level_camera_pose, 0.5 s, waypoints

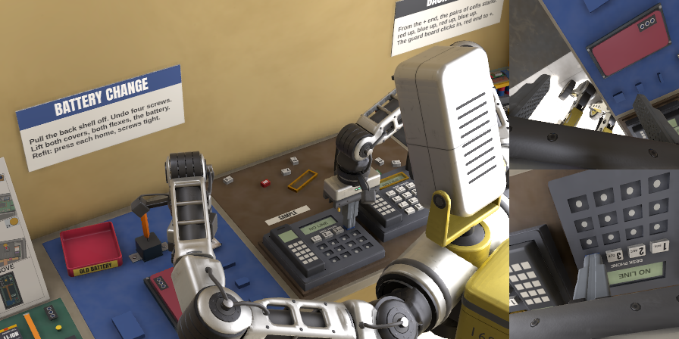R 185 1188 1387, -1 100 1, -87 0 -49, 0. L -126 1049 1115, 0 100 1, 23 0 97, 110. Base. Camera 1235, -1 60 80, 100 1 0
R546797597499600501413500451000 L469762529500600501523500597110 B500500500

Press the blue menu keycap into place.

R549792603500600500421500439022 L468762529500600500523500597110
